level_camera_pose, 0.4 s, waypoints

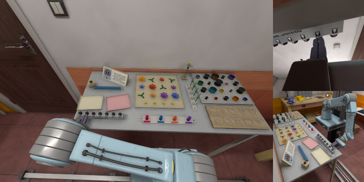R -298 647 330, 6 18 98, -100 -1 6, 2. Base. Camera 698, 0 77 63, 100 0 0
R426662332506518598400499506002 B500500500

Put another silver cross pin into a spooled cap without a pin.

R426662333506517598400499506017
